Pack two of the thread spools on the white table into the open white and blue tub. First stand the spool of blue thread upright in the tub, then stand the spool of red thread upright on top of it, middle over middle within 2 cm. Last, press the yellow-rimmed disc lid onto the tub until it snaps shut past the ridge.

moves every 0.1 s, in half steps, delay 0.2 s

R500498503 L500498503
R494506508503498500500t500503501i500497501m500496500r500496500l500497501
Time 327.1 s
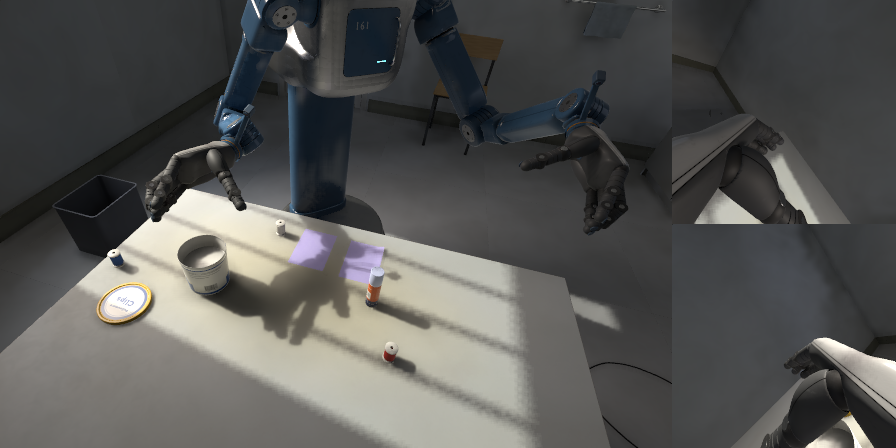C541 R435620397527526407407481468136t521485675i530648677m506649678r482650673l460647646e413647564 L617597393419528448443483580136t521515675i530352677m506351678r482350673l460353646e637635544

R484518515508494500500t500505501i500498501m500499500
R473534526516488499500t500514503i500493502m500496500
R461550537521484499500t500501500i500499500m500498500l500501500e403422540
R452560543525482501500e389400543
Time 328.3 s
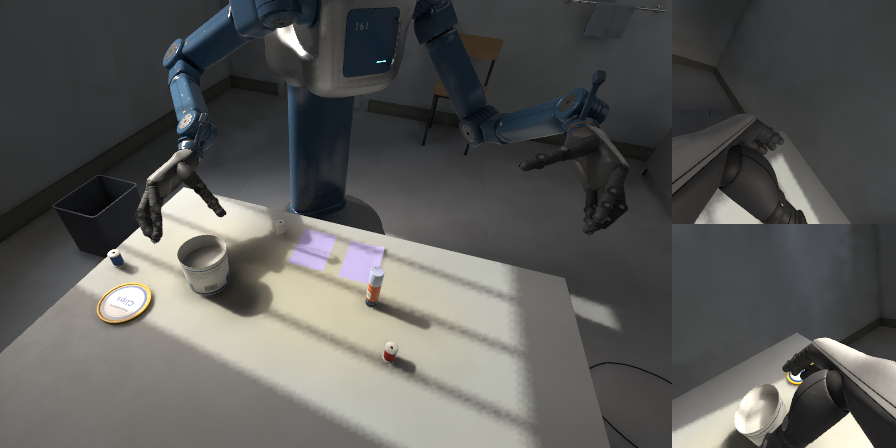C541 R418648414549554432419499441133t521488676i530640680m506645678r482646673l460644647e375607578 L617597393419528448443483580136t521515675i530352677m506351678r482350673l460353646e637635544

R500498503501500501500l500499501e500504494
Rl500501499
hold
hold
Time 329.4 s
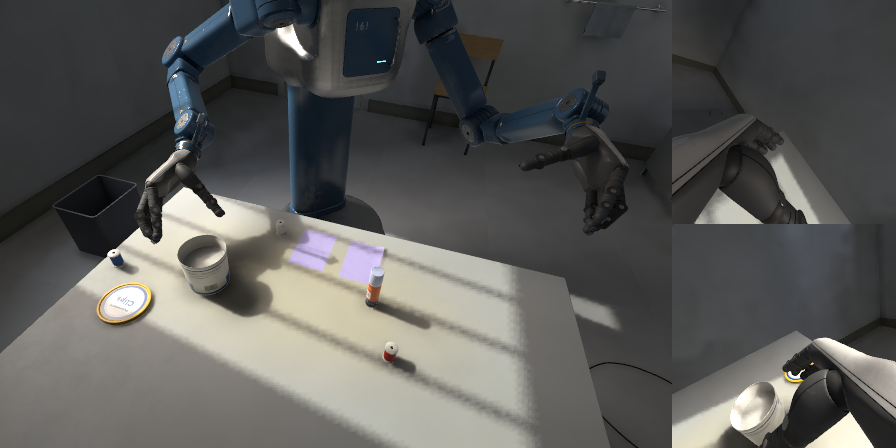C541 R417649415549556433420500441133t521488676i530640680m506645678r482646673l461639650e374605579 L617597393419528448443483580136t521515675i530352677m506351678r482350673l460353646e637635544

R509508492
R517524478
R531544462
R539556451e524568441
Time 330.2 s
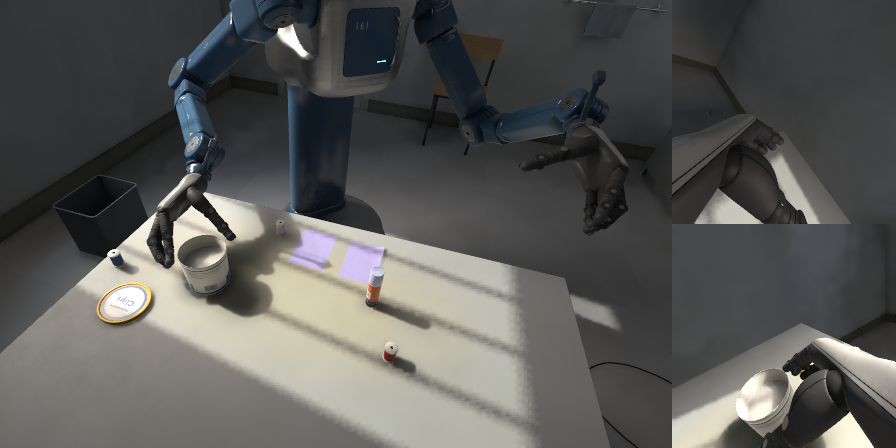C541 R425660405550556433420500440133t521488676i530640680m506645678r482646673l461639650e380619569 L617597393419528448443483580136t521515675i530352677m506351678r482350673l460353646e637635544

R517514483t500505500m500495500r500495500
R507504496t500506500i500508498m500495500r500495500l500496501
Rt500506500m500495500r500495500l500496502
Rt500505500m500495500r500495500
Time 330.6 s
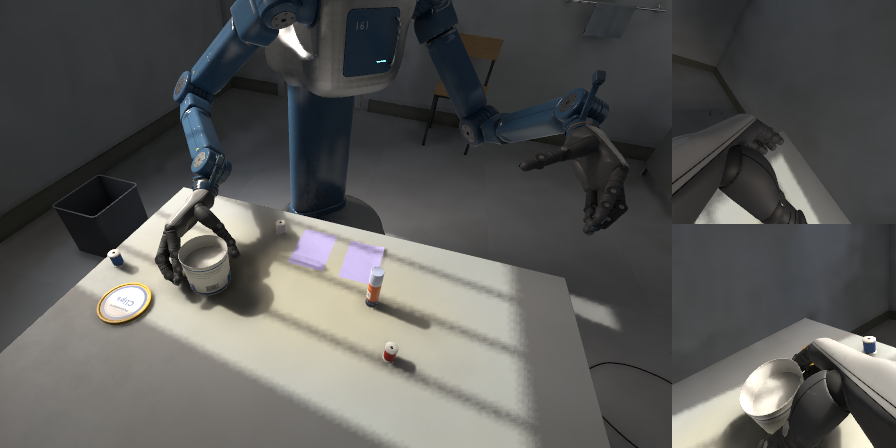C541 R430667397549556433420500441122t522495677i529638680m506639678r482639673l460633653e384627561 L617597393419528448443483580136t521515675i530352677m506351678r482350673l460353646e637635544

Rt500505500m500495500r500495500l500496502
Rt500505500m500495500r500495500l501493501
R500496503t500505500m500495500r500495500l501493501
Rt500505500m500495500r500495500l500498500
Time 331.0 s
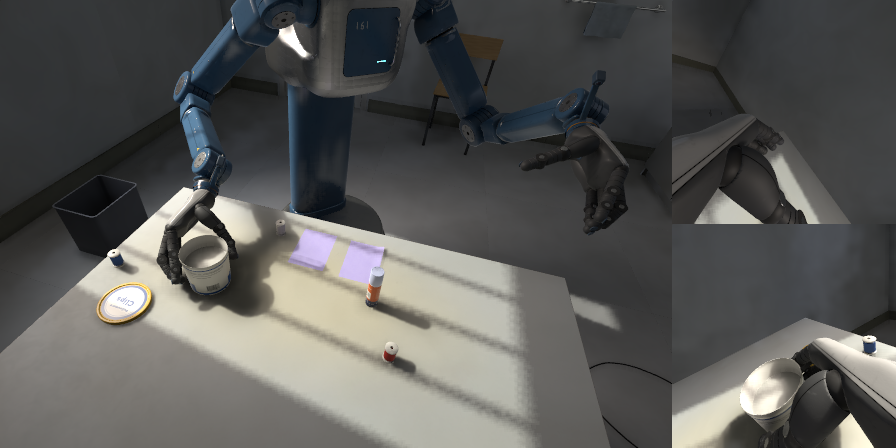C541 R430667397549556433420500440115t522502677i529645678m506632678r482633673l460628655e384627561 L617597393419528448443483580136t521515675i530352677m506351678r482350673l460353646e637635544

Rt500505500m500495500r500495500l499504498
Rt499500500m500495500r500495500
Rt500499500m500499500r500495500
Rt500511500i500497501m500498500r500506500l498515495
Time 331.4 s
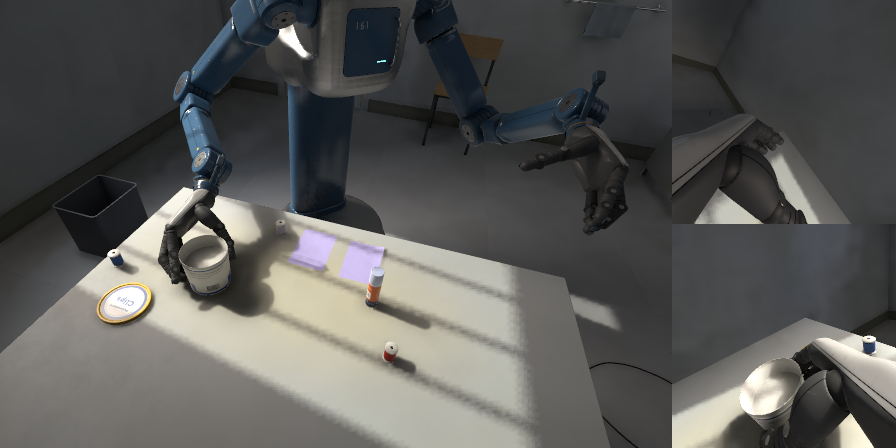C541 R430667397549556433420500441108t522507676i529645678m506627678r482626673l462618657e384627561 L617597393419528448443483580136t521515675i530352677m506351678r482350673l460353646e637635544

Rt501524500i500491503m500495500
R507492504t501532498i500486503m500492499
R518484507t501528498m500490499
R538482514t501526498i500491502m500484499r500499500l499504499
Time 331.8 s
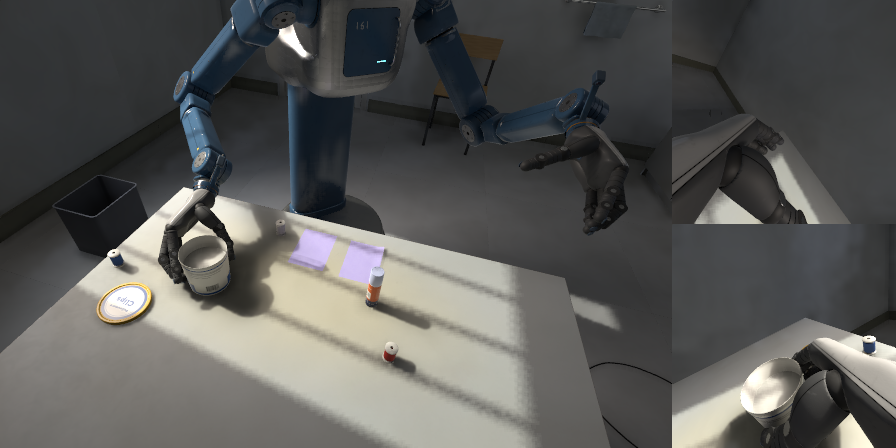C541 R430667398549556433420500440101t522511677i529638680m506628678r482631673l462627655e384627561 L617597393419528448443483580136t521515675i530352677m506351678r482350673l460353646e637635544

R558482520500500500500t503525498e524522502
R565488524t505525498e531526504
R562490524t505526498e534528504
R549498519e532526505
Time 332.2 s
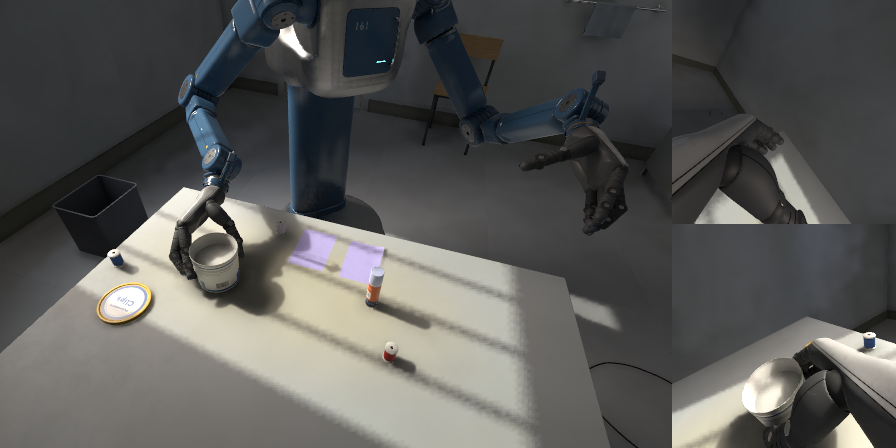C541 R438666400549556433419500441099t519512677i529637680m505629678r482630673l461631654e387630562 L617597393419528448443483580136t521515675i530352677m506351678r482350673l460353646e637635544

R535506513e525520503
R520508509e516510502
R508502506e504504499
Re499500496
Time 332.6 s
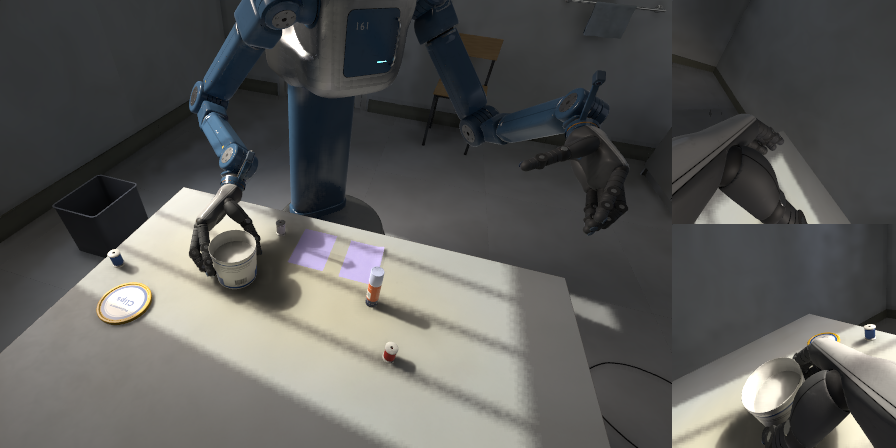C541 R447667403549556433419500441099t520512677i529637680m505629678r482630673l461631653e394635564 L617597393419528448443483580136t521515675i530352677m506351678r482350673l460353646e637635544

hold
hold
R501500501t502520498i500493501m501489499
Rt501507500i500498501m500496500
Rt500499500i500501500m500501500
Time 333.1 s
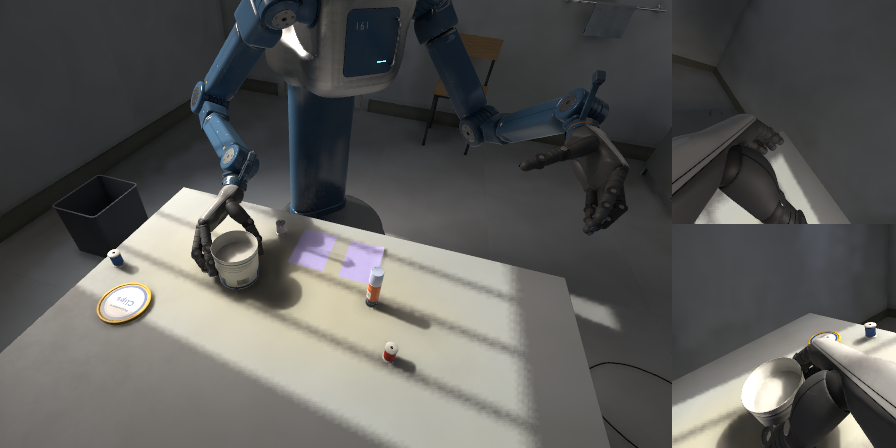C541 R448667403549556433420500441099t521512677i529637680m505628678r482630673l461631653e395635565 L617597393419528448443483580136t521515675i530352677m506351678r482350673l460353646e637635544

Ri500502500r500501500l500501500
Ri500501500m500501500r500502500
Rt500501500m500501500l500502499
Rt500498500i500501500m500503500r500504500l500504498
Rt500491500i500503499m500508500r500507500l499508497
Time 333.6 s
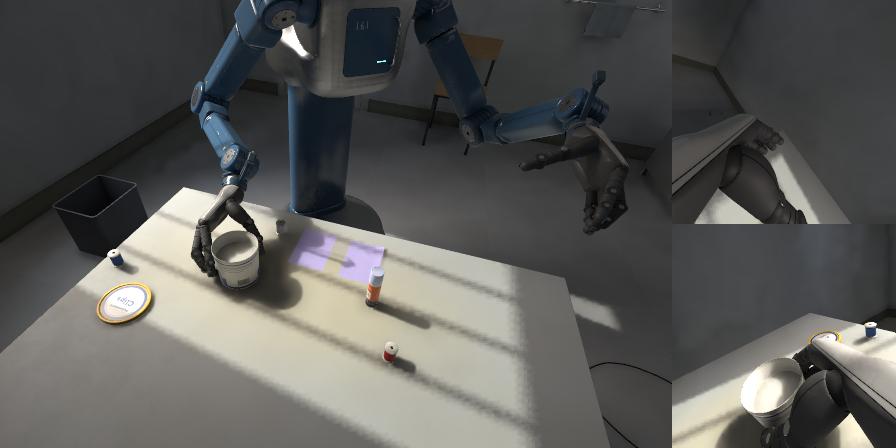C541 R448667403549556433420500441104t521509677i529640680m505630678r482632673l461631654e395636564 L617597393419528448443483580136t521515675i530352677m506351678r482350673l460353646e637635544

Rt500482499i500507498m500511500r500509500l499511495
Rt501485500i501509497m500511500r500510500l499512495
Rt500485498i501509497m500511499r500509500l500509496
Rt500491499i501504499m500508500r500508500l499508496
Ri500503499
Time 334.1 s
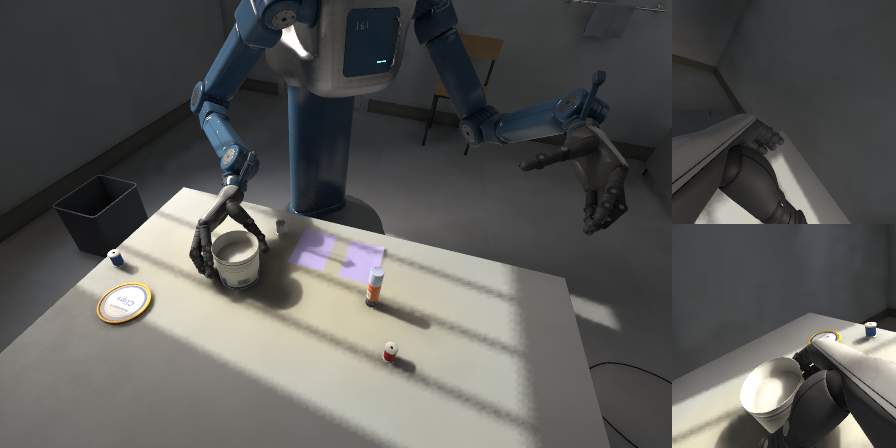C541 R448667403549556434420500441129t521493677i529645678m505641678r482642673l461639650e395636564 L617597393419528448443483580136t521515675i530352677m506351678r482350673l460353646e637635544

hold
hold
hold
hold
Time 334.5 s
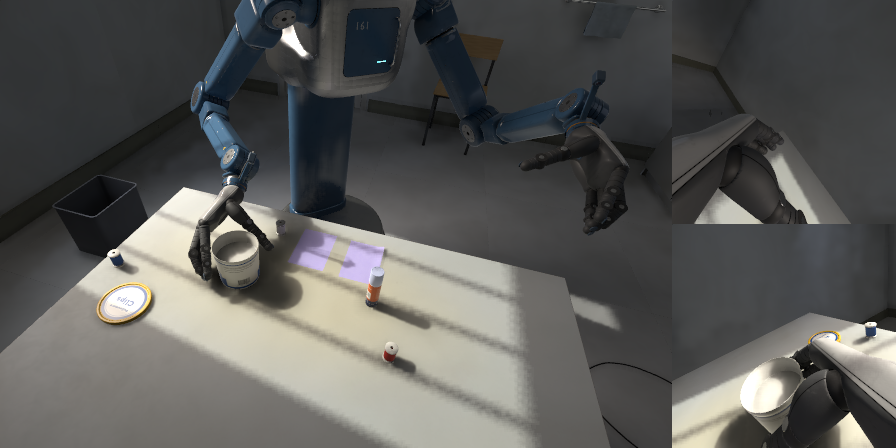C541 R448667403549556434420500441136t521484675i530649677m505649678r482650673l460647646e395636564 L617597393419528448443483580136t521515675i530352677m506351678r482350673l460353646e637635544

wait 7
R498496504
R493486513e489488505
R484472524e480476514
R474454536e470462526
R467444543e461452532
R461436540506502503500e449446519
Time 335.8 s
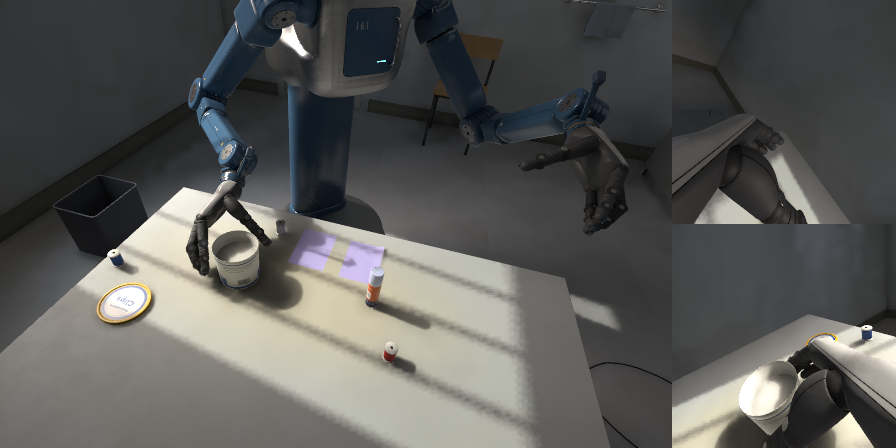C541 R446664406549556433420500441136t521484675i530649677m505649678r482650673l460647646e393633566 L617597393419528448443483580136t521515675i530352677m506351678r482350673l460353646e637635544

R456436529510506507500e441444496
R453434509517508512500e429446457
R449436493524510516500
R448436480529512519500
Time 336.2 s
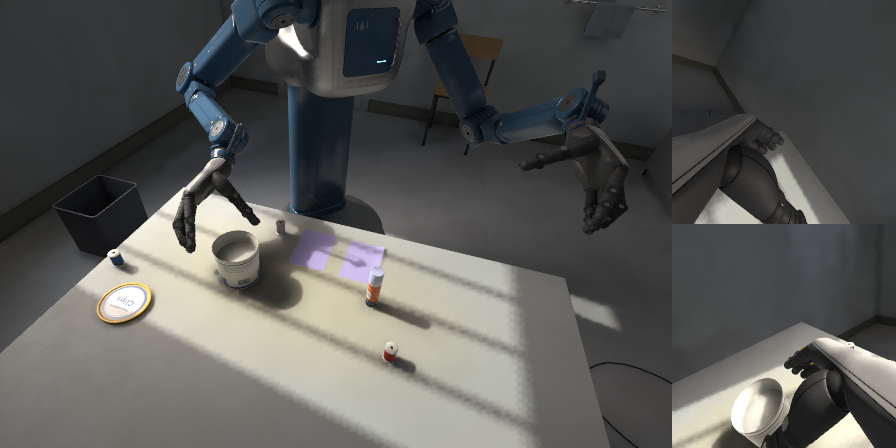C541 R439654413547559435418501442136t521484675i530649677m505649678r482650673l460647646e384623571 L617597393419528448443483580136t521515675i530352677m506351678r482350673l460353646e637635544

R447438476531512520500e431454378
R455446479526510519500e443458388
R468458484519508515500e461466410
R482476493511504509500e481484446
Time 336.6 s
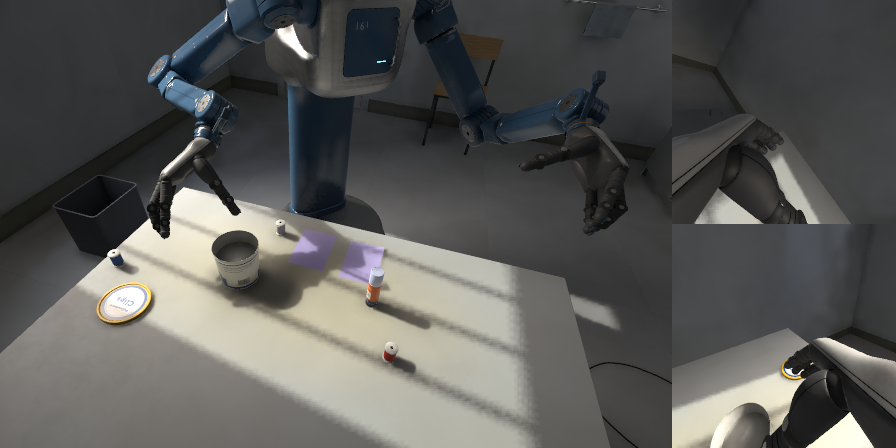C541 R427643411534575443414501449136t521484675i530649677m505649678r482650673l460647646e370613554 L617597393419528448443483580136t521515675i530352677m506351678r482350673l460353646e637635544

hold
hold
hold
hold
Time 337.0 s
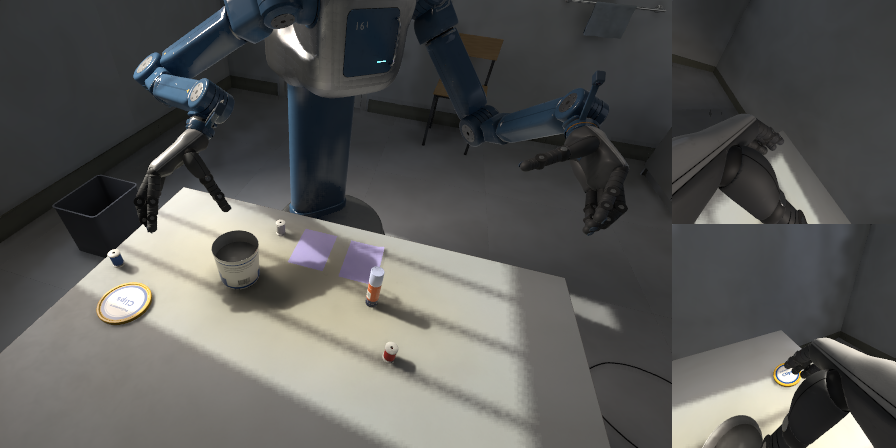C541 R422638409528582450412500452136t521484675i530649677m505649678r482650673l460647646e365609544 L617597393419528448443483580136t521515675i530352677m506351678r482350673l460353646e637635544

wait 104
Rm500497500
Ri497500500m500473497r500485502l501497502
Ri494500500m501432475r500441491l503468509
Ri493499500m503422442r502416458l509424494
Rm503448435r504430424l510415454
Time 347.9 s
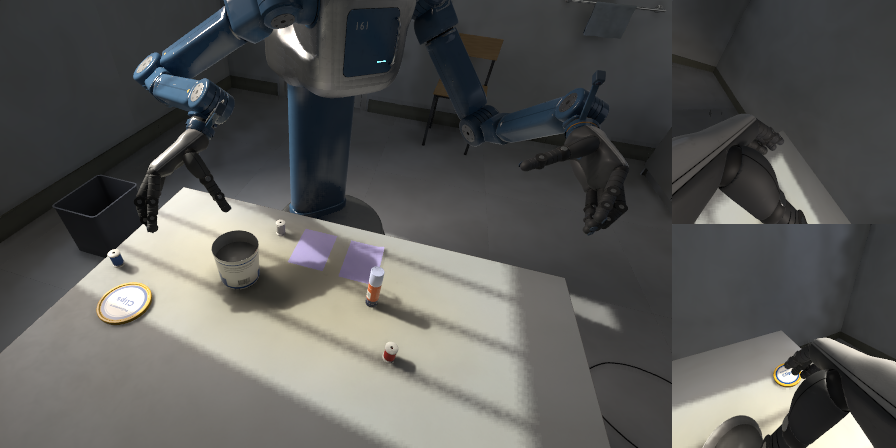C541 R422638409527582450412500452136t521484675i529649677m505641678r482646673l460646647e365609543 L617597393419528448443483580136t521515675i530352677m506351678r482350673l460353646e637635544

Rm502481457r503469435l505449434
Ri499500500r501495466l502487449
Rm500499495l500500482
Rr500500497l501500497
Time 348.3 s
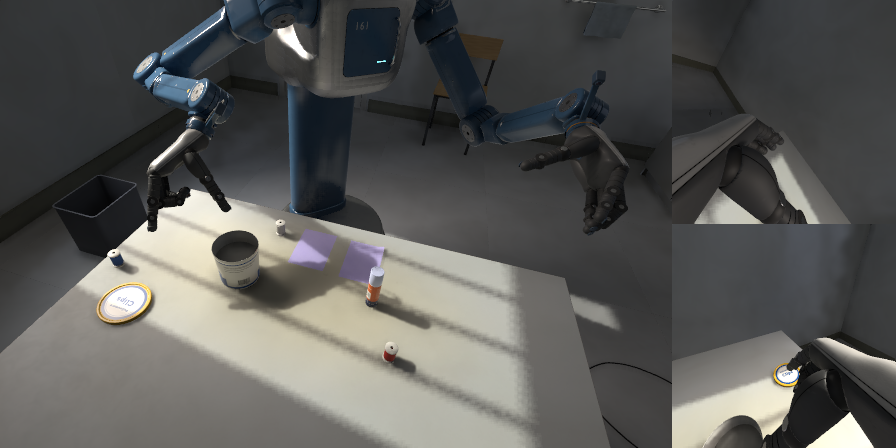C541 R422638409527582450412500452100t521484675i522648676m508563611r486556603l470553607e365609543 L617597393419528448443483580136t521515675i530352677m506351678r482350673l460353646e637635544

Rl501500497
Rl501501496
Rl501500498
Rl500500499
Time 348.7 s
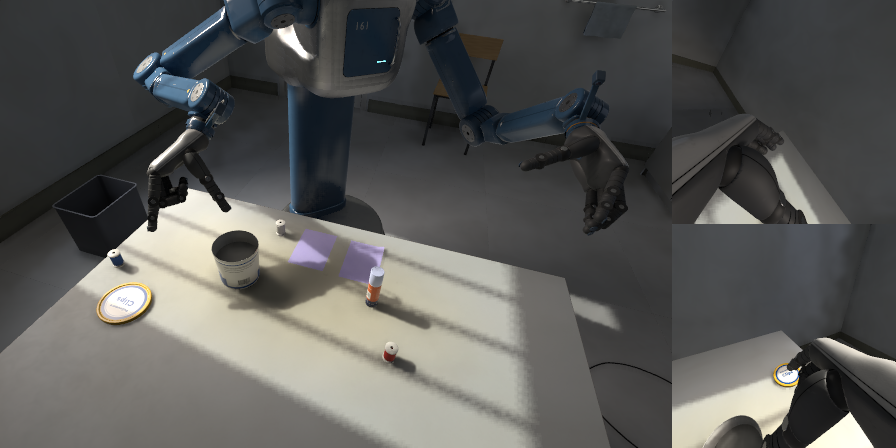C541 R422638408527582450412500452099t521484675i522648676m508562606r486557594l470555587e365609543 L617597393419528448443483580136t521515675i530352677m506351678r482350673l460353646e637635544

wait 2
R486502503504502502500t500502501i500498501 L479502504499504499500
R472504502510506504500t500505501i500495501 L455506505499506496500
R455508502514508506500t500508501i500492501 L422514505499510496500
R445510503517510506500t500510501i500491501e485478476 L402516505499514493500
R433512503521512508500t500512501i500491501e482474473 L390520506499516493500
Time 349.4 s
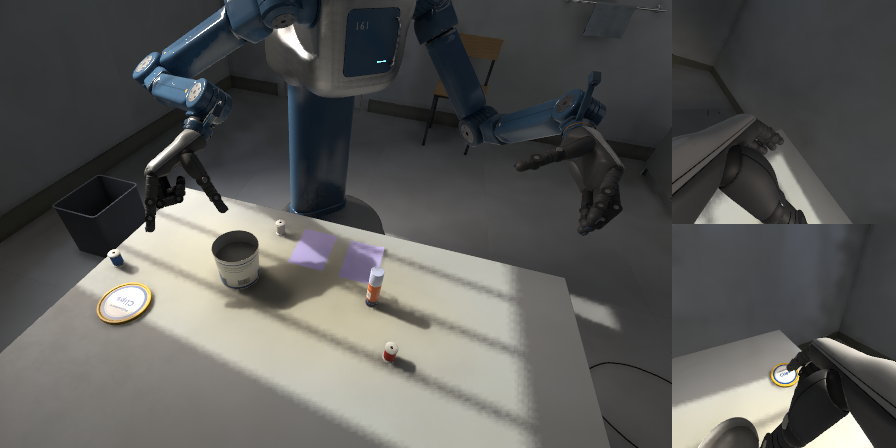C541 R421638409526583451412501453098t521485675i522647677m508562606r486557594l469555585e364608543 L614598393418528450444484581136t521515675i530351677m506351678r482350673l460353646e636635544

R431512503522512509500i500490500e481472466 L388520507497516491500
R426512501524512510500i500490500e482474464 L389522509497516491500
R426514501524512510500t500501498i500490500e484476463 L391520508497516491500
R426512501524514510500t500505499i500490500e485476461 L391520508499516493500e473504484
